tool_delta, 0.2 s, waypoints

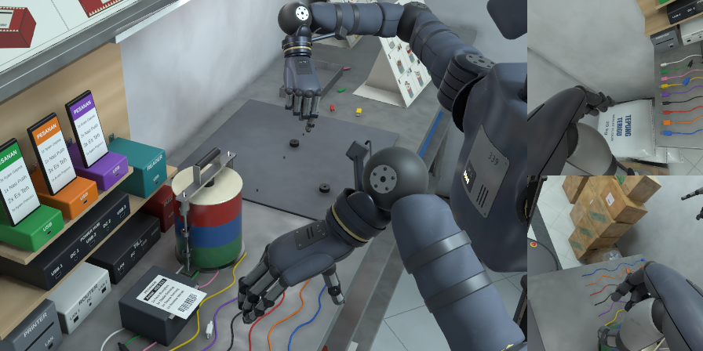R 104 687 1229, -5 100 -6, 21 -5 -98, 23, tips 15 20 124, 15 72 125, 6 44 74, -10 40 66, -21 39 60. L 49 598 598, 0 100 0, 100 0 9, 96, tips 15 12 123, 21 -106 124, 4 -106 125, -13 -107 122, -28 -104 102. Base. Camera 973, 1 56 83, 100 -2 0

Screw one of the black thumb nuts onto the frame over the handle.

R577429602495498453501t500500500i500502500m499500500r500500500l500500500 L499501500
